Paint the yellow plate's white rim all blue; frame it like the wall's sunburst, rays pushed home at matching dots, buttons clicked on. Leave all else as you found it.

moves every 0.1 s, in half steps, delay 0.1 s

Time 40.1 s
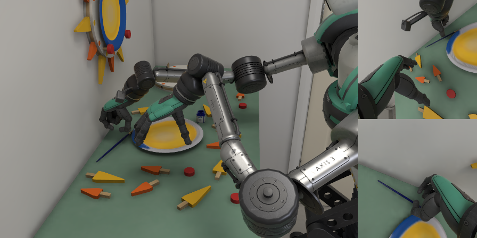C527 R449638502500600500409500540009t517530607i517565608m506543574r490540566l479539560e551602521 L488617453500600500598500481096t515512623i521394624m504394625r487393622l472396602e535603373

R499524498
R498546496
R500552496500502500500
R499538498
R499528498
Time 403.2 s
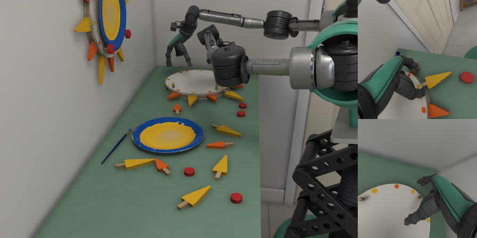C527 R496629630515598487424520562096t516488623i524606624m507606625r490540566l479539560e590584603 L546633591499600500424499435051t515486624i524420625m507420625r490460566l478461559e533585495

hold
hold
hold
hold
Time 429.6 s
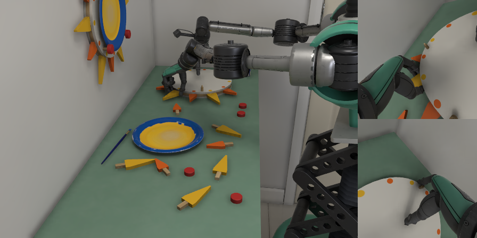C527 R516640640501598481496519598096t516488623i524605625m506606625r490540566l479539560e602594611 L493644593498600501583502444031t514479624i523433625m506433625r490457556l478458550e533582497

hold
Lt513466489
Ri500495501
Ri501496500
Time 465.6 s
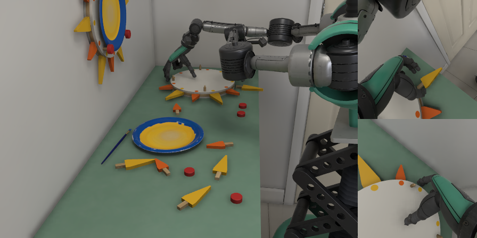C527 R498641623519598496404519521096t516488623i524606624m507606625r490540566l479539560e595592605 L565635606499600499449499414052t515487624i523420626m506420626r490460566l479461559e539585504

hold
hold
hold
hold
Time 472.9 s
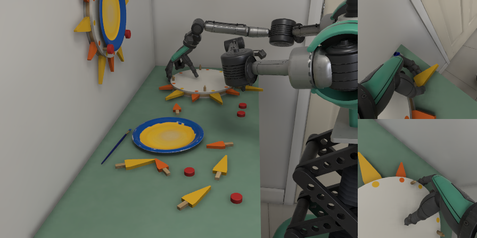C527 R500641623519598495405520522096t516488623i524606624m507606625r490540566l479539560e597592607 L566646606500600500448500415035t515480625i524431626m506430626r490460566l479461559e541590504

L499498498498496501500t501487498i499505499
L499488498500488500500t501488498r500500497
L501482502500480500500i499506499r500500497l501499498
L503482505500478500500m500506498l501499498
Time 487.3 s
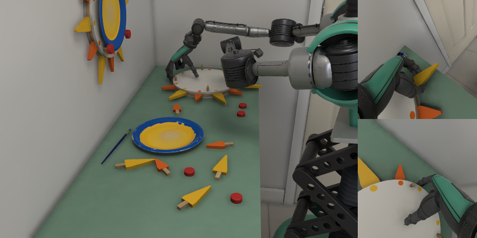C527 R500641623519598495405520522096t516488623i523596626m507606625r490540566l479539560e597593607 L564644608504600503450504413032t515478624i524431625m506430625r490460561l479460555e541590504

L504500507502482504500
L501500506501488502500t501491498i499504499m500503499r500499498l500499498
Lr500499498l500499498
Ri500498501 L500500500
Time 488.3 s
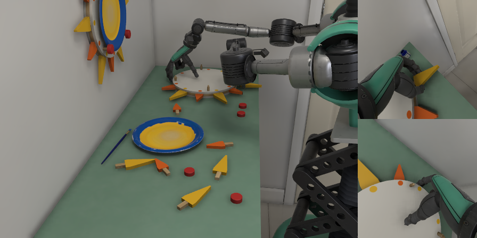C527 R500641623519598495405520522096t516488623i523597626m507606625r490540566l479539560e597593607 L565644610501600504461504408032t515477624i524431625m506429625r490457556l478458551e540589504

R508498498 L494500501t503478494i498511497m500511496
R510498497 L487502502t502478494i498512497r500499499l501500499
R508500498 L484502503t502475493i498514496m499513496
Ri499494501 L481502503t502472491i498515496m499514495
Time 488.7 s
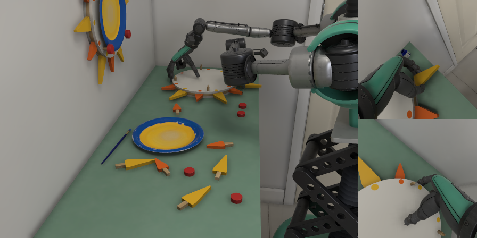C527 R501640623519598495404519522096t516488623i524602625m507606625r490540566l479539560e599593608 L564645610502600504461504408031t516476624i524432626m507430625r490457557l478458552e540589504

Ri499491502 L481502503t501469490i498517495m499515495
Ri498489503 Li497517495
R504500498i498487503
hold
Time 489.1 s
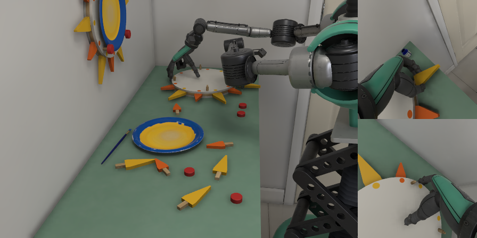C527 R501640623519598495404519522096t516488623i524605624m506608625r490540566l479539560e599593609 L563645611502600504461504408030t518475624i525431626m507430625r490457556l478458551e541589504

Rm500498501
hold
Rm500497501
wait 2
Lt499470490
Ri500486503m500496500 L487500502
R509500500 L481500503
R511500499m500496501 L475500503
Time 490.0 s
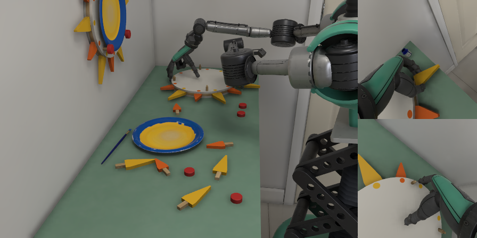C527 R501640622519598495404519522096t516488623i523606624m506608625r490540566l479539560e599593609 L563645611502600504461504408030t517475624i524431626m507430625r490457556l478458551e541589504

Ri499485504m500495501 L471502505
L469502504
Rm500493501 L467500505t497471489
R508502498m500492501 L468500502
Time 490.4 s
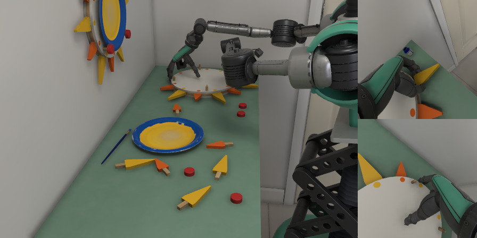C527 R502640622519598495404519522096t516488623i524608623m506610625r490540566l479539560e599594609 L560645612502600504461504408030t519475624i524431626m507429625r490457556l478458551e541590505

Rm500491501
Rm500490502
hold
Rm500489502 Lt495471490
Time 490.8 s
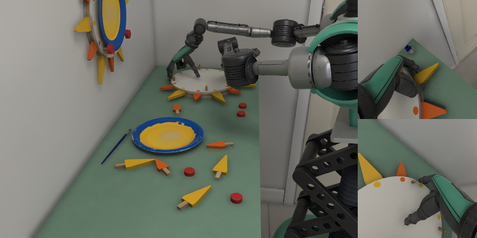C527 R502640622518598495404519522096t516488623i524609623m506610625r490540566l479539560e599594609 L558645612502600504461504408030t519475624i524430626m507429625r490457556l478458551e542590505

Rm500488502
hold
Rm500487502 Lt494471490
Ri498483504
Rm499486502
L485500501
R513500498m500486502 L478500504t493471489
R514500497 L470500506
Rm500485501 L463502507t499470489
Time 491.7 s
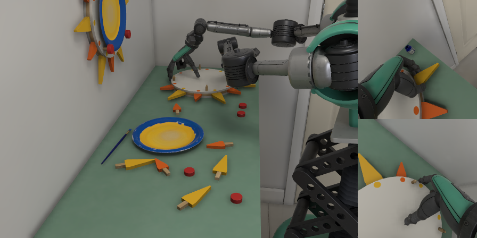C527 R502640622518598496404519522096t516488623i524608623m506609625r490540566l479539560e600594609 L558645612503600504461504408030t520475624i524430626m507430625r490457556l478458551e542590506

R513502498m500483502 L459502507
Rm500482502 L468500502
Rm500481502 Le498492501
Rm500480502
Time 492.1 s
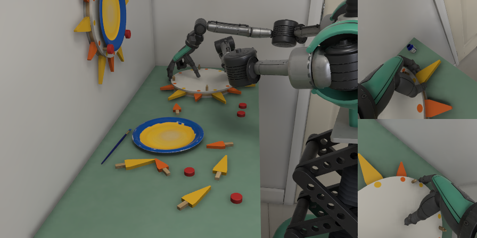C527 R502640622518598495404519522096t516488623i524610622m506611624r490540566l479539560e600594609 L555645614503600504460504409031t523475624i525428626m508429625r490457556l478458551e543590507

Rm500479502
R513502500m500478502
hold
Rm500477501
Rm500476501
Rm500475501
hold
Rm499474501
Rm499473501
hold
Rm500472501
Rm500471501
hold
Rm500470501
Rm500469501
hold
Rm499468501
hold
Rm499467501
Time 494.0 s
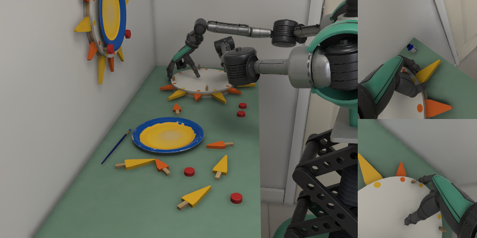C527 R501640622518598496404518522096t516488623i524608623m506609625r490540566l479539560e600594609 L555645614503600504460505409031t523474624i525428626m509429625r490457556l478458551e543590507

hold
Rm500467500
Rm500466500
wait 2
Rm500466499
R507502501 L478500500t497482495i498513497m498510497
R488500503m499465499 L488500499499498503500t499497500i500502500m500502500
R478498504 L497500499501500502500t500501500i500499500m500499500
R486496503m499471499 L501500497500500500500t500502500i500499500m500499500
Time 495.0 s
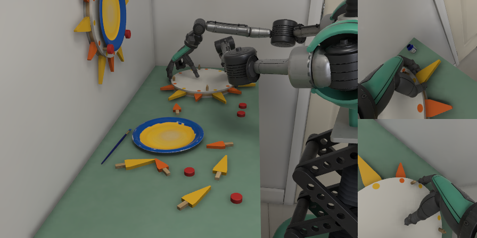C527 R500641622518598495404519522096t516488623i524603625m506603625r490540566l479539560e598593608 L556645614503600504460504409032t524475624i525427626m509429626r490457556l478458551e543590507

Rm500479498 L504498498t499502500i500498500m500498500
Ri500497501m500486499 L504496498t499503500i500498500m500498500
Ri500501500m500490499 L504490498t496508500i499494499m499493499r500502502l500501501
Ri501511498m500493499 L505482497t492513500i499493499m498489499r500501503l500501503
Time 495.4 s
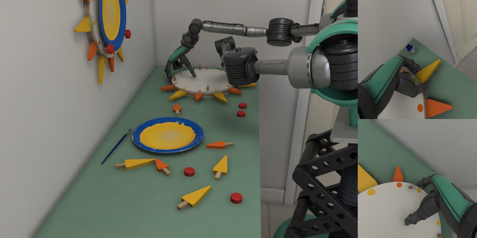C527 R498641623519598495404520522089t516487623i522592627m506590627r490540566l479539560e594591605 L556645613503600503459504409037t525477624i525424627m509426626r490457556l478458551e543590507

Ri501513497m501496500 L509472496t490508500i499499499m498495499r500503504l500501503
Ri501511497m501500500 L513460494499500503500t489508500i499499500m498497500r500501506l501502506
Rm501503500 L517452489497500504500t489505500i500501500m499502501r500500504l500501504
Rm500505500 L519454484494498505500t493503500r500500504l500500503
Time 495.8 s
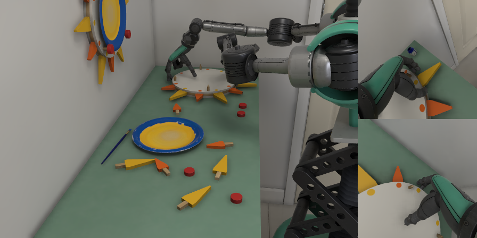C527 R498640623519598495405520522095t516487623i523604625m506591627r490540566l479539560e595591605 L558640613502600503460504409053t517487624i524420626m507418625r490460561l478460555e542587506

Ri500501500m500507500 L517466480491498504500t501498500l500500502
Rm500510499 L512482488t504496500r500500502e493476499
Rm500510499 Lr500500502e497488499
Lm500501499l501500501
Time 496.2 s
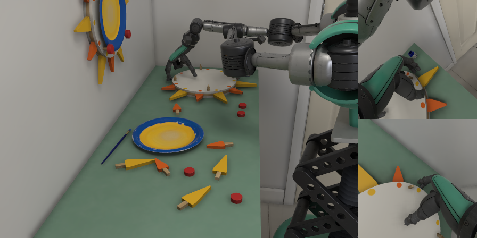C527 R498640623519598495405520522096t516487623i524606624m507599626r490540566l479539560e595592605 L561633609499600499461499408054t513488624i524420626m507419626r490459565l478461558e540582505

Rm500504499
hold
hold
hold
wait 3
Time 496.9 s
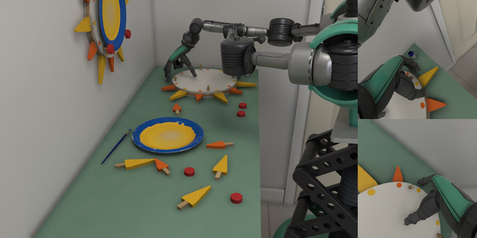C527 R498640623519598495405520522096t516488623i524606624m507606625r490540566l479539560e595592605 L561633609499600499461499408051t514487624i524420626m507420625r490459566l479461559e540581505

hold
L503518505504498500500
R500500500 L503536510506498499500
L503546510508498498500
L502540508506498499500
L502534504
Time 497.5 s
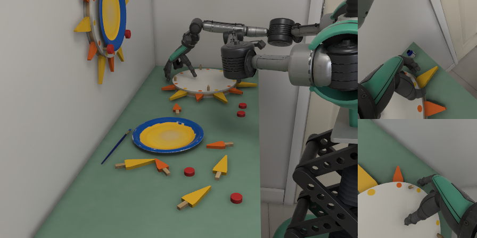C527 R498640623519598495405520522096t516488623i524606624m507606625r490540566l479539560e595592605 L561639611500600502462502408051t514487624i524420626m507420625r490459566l479461559e540585505

L501526502
L502516499
hold
L500500500
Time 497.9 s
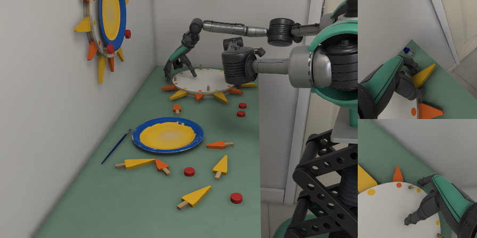C527 R498640623519598495405520522096t516488623i524606624m507606625r490540566l479539560e595592605 L561645612500600504462503407051t514487624i524420626m507420625r490459566l479461559e541588505

Lt501497500i500503499m500502500
Lt501495500i500505499m500504500
Li500505500m500504500
Lt500496500i500504500m500504500
Lt500496500i500504500m500504500
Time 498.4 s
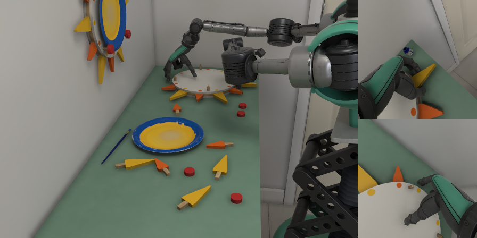C527 R498640623519598495405520522096t516488623i524606624m507606625r490540566l479539560e595592605 L561645612500600504462504407044t515483624i524424625m507424625r490459566l479461559e541589505

Lt500496500i500505500m500504500
Lt500496500m500504500
Lt500496500i500504500m500501500
Lt500496500i500499500m500499500
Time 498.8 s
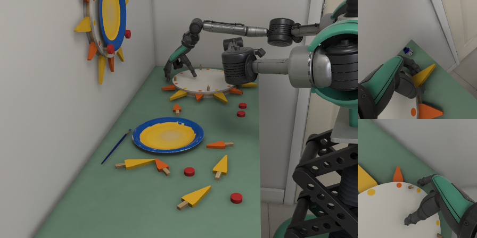C527 R498640623519598495405520522096t516488623i524606624m507606625r490540566l479539560e595592605 L561645612500600504462504407036t515479624i524429625m507428625r490459566l479461559e541588505

Lt500496500
Lt500496500
Lt500498500i499502500m499502500
Lt500495499i499505500m499504500r500500498l500500498
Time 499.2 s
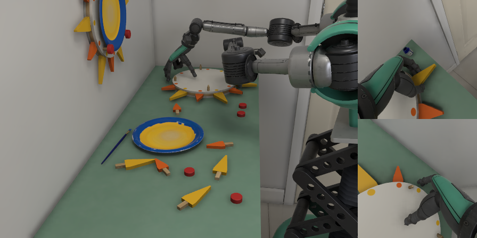C527 R498640623519598495405520522096t516488623i524606624m507606625r490540566l479539560e595592605 L561645612500600504462504407033t516475624i524428625m507426625r490459566l479461559e541588505

Lt500497499i499504500m500503500r500500497
Lt500495498m500503499l500500497
Lt500494498i500503499r500500497
Lm500503499r500500497l501499498
Lt500493499i500504499m500504499l501499498
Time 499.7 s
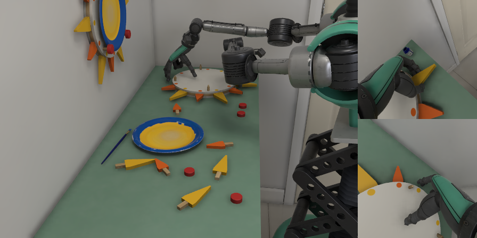C527 R498640623519598495405520522096t516488623i524606624m507606625r490540566l479539560e595592605 L561645612500600504462504407031t516474624i524429625m506428625r490459562l479461556e541589505

Li500505499r500500497l501499498
Ll500500498
Lt499492498r500499497l500500498
Ll500500498
Li499505499r500499498l500499498
Lm500504499r499499498
hold
L500498500499498498500t499491498r499499499l500499499
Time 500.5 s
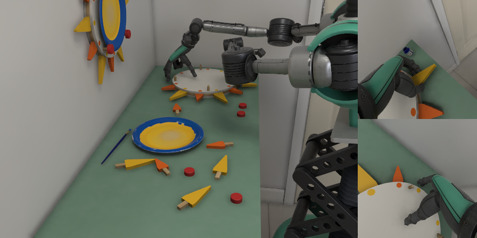C527 R498640623519598495405520522096t516488623i524606624m507606625r490540566l479539560e595592605 L561645612500600504462504407030t516474624i524430625m506428625r490458557l479459552e541588505

L501498502501496497500m500505499r500499499
hold
L500498500500498500500
Lt500490498
